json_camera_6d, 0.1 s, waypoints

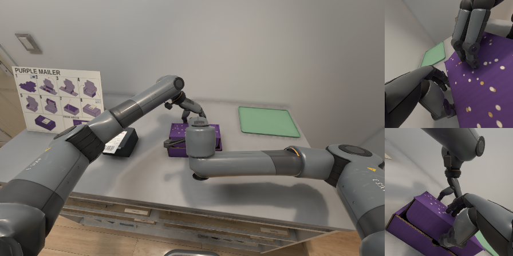R 11 33 582, 2 50 87, 3 -87 50, 56, tips 16 12 124, 27 83 125, 6 85 125, -16 81 121. L 5 -19 704, 1 76 65, -100 7 -7, 43, tips 17 -17 123, 26 -77 125, 6 -77 125, -15 -78 121. Base. Camera 1387, 0 -70 -71
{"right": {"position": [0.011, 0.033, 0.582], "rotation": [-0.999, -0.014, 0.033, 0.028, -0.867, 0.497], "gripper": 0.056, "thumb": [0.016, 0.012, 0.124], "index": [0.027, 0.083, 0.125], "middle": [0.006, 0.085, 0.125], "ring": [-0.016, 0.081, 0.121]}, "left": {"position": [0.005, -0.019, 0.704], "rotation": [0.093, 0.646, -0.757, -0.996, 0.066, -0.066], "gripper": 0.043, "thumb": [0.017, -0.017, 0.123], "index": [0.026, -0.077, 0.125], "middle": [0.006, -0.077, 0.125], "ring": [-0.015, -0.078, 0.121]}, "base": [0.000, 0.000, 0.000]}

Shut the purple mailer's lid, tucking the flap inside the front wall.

{"right": {"position": [0.012, 0.030, 0.585], "rotation": [-0.999, -0.014, 0.034, 0.029, -0.859, 0.511], "gripper": 0.039, "thumb": [0.017, 0.019, 0.124], "index": [0.027, 0.080, 0.125], "middle": [0.006, 0.083, 0.125], "ring": [-0.016, 0.080, 0.120]}, "left": {"position": [0.005, -0.018, 0.704], "rotation": [0.108, 0.644, -0.758, -0.994, 0.076, -0.077], "gripper": 0.045, "thumb": [0.018, -0.016, 0.123], "index": [0.026, -0.076, 0.125], "middle": [0.006, -0.078, 0.125], "ring": [-0.015, -0.077, 0.121]}, "base": [0.000, 0.000, 0.000]}
